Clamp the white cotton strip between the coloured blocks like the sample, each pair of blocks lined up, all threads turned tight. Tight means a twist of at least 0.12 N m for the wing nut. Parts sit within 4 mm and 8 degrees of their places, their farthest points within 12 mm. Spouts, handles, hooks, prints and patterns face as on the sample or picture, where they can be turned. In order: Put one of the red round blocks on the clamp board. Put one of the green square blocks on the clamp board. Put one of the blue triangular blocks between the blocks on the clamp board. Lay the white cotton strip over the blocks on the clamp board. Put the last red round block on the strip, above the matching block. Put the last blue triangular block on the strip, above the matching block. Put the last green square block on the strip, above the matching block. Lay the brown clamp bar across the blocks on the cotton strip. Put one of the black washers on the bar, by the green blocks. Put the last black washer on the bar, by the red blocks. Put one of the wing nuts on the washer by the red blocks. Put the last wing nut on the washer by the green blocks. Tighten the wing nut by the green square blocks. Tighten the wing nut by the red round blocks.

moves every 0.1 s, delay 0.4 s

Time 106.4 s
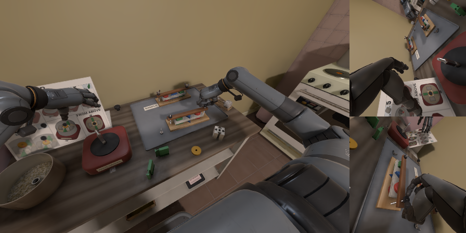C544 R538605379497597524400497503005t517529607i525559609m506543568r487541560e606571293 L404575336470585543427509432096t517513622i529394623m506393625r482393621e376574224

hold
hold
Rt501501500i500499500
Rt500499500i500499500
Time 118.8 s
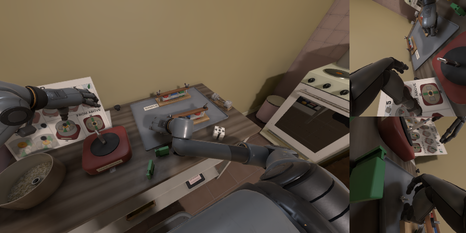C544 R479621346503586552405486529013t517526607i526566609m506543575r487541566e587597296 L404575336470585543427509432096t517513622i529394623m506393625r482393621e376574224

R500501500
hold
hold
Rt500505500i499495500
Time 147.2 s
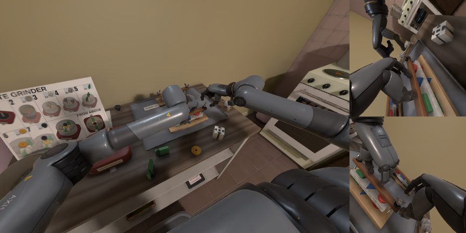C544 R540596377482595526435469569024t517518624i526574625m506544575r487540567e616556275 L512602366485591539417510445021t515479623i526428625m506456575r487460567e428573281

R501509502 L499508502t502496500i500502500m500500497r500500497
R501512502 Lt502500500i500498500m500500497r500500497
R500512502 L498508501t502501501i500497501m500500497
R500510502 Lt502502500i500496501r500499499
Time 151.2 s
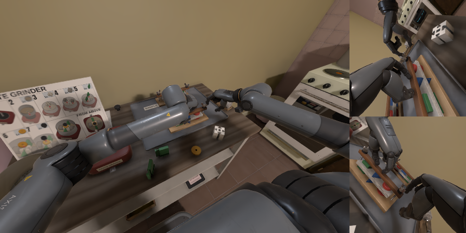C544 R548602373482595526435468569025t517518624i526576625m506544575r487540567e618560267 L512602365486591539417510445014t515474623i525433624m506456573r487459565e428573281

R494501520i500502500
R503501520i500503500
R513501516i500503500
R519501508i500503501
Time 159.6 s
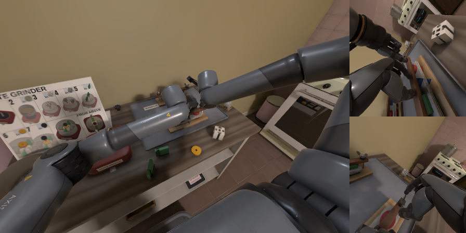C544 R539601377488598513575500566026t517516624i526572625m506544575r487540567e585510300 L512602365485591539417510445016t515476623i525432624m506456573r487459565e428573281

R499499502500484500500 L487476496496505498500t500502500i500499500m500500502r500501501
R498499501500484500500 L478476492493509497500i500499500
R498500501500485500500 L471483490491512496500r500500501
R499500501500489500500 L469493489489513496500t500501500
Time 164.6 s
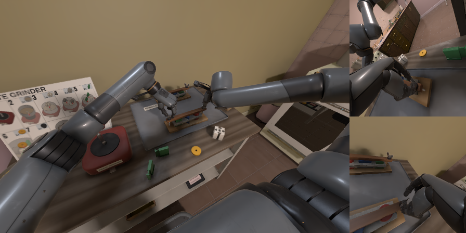C544 R538601377483598505538501593013t516526623i525567625m506544575r487540566e600523293 L490599356511599511406506533007t521470623i525439624m506455564r486457557e427564283

R500498500t498501500 L500498500500491500500t499507500i501492500m500501503r500501502
R501492499t499502500 L499491499500495500500t498511501i501488501m500500506r500501505
R505483499t499502500 L497483496500500500500t497509500m500500506r500501505
R514474498 L490474488500507500500m500500506r500501506
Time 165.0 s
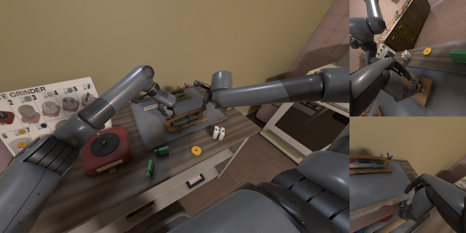C544 R538601377483598505538501593029t518514623i526576625m506544575r487540566e600523293 L490599356509599512402506517010t521472623i525437624m506455564r486457557e422566281

R522470497 L484469481501512500500t498502500m500501505r500501505
R525471496 L481470476501514499500r500501504e482490495
R526474497 L481475477500513499500m500500502
R520482498 L485482483500510500500
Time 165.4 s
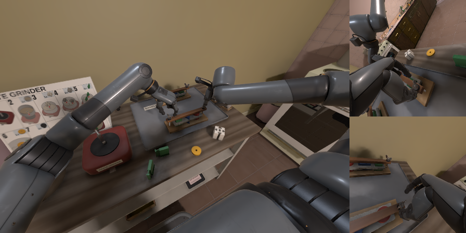C544 R540595377483598505538501593027t517516623i526576625m506544575r487540566e603526291 L489593354508599513401507513025t519482624i526425625m506455570r487459562e419565280

R513490498 L490490489500507500500m500500501
R506496499e502500496 L495495495
R502499500 L499499498499501500500
hold
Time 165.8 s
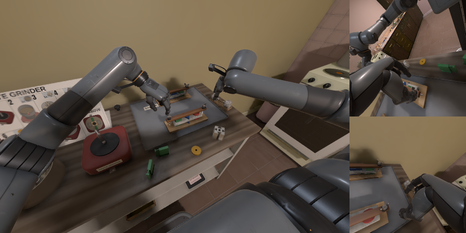C544 R550583376483598506537501593027t517516623i526576625m506544575r487540566e612545285 L481581345511599513405507531027t517484624i526425625m506456574r487460566e411562278

hold
hold
hold
hold
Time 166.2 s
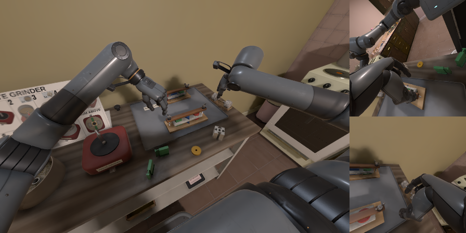C544 R552582376483598505537501593027t517516623i526576625m506544575r487540566e613547283 L480580342512599512407507536027t517484624i526425625m506456575r487460566e410561277

hold
hold
hold
hold
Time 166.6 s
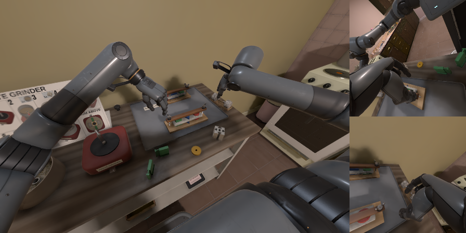C544 R552582376483598505537501593027t517516623i526576625m506544575r487540566e613547283 L480580342511599512407507536027t517484624i526425625m506456575r487460566e410561277

hold
hold
hold
hold
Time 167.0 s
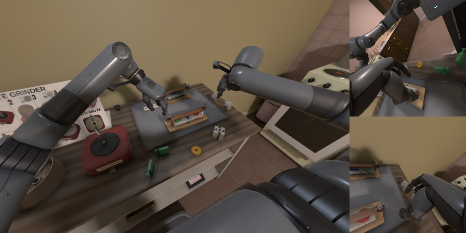C544 R552582376483598505537501593027t517516623i526576625m506544575r487540566e613547283 L480580342511599512407507536027t517484624i526425625m506456575r487460566e410561277

done
